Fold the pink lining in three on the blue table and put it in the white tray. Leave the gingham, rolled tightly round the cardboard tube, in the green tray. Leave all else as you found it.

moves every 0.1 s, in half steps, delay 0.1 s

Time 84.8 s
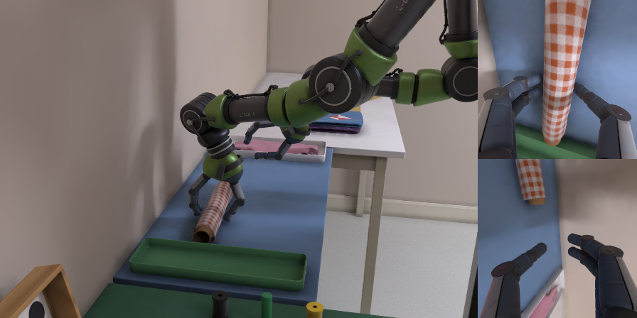C520 R512617592417554513446416508032t500475645i512524647m488524646e633565571 L487639540479598503597521486051t500535645i512467647m488467647e549553495

Li500505500m500505500
Lt500496500i500505500m500505500
Lt500496500i500505500m500505500
Lt500496500i500505500m500505500
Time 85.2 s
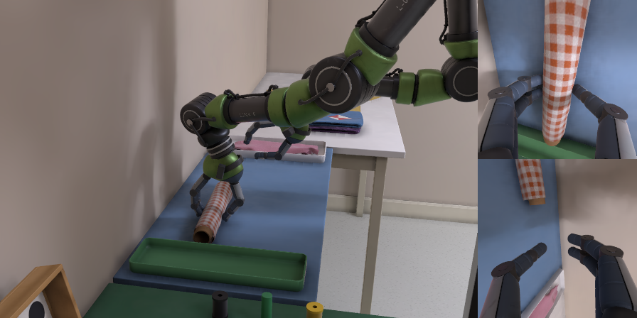C520 R512617592417554513446416508032t500475645i512524647m488524646e633565571 L487639540479598503597521486041t500530645i512472647m488472647e549553495

Lt500496500i500505500m500505500
Lt500495500i500506500m500506500
Lt500499500
Li500507499m500507499
Lt500496499i500504499m500504499
Lt500490498i500507498m500507498
Lt500484496i500511497m500511497
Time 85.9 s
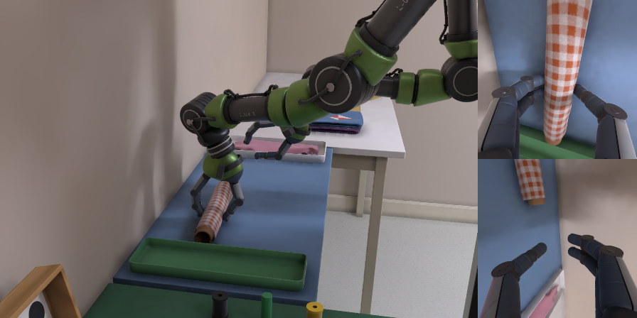C520 R512617592417554513446416508032t500475645i512524647m488524646e633565571 L487639540479598503597521486040t500531646i512474647m488474647e549553495

Lt500484495i500512496m500512496
hold
L502502498
Lt500485496
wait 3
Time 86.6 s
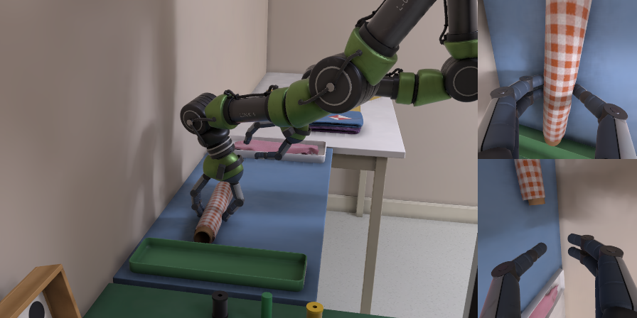C520 R512617592417554513446416508032t500475645i512524647m488524646e633565571 L487640540479598503597521486039t500530645i512474647m488474647e549553495

L502502500
L502500500
L504484498
L508464498500500502500
L510448498
L510444498
L508458498500500502500
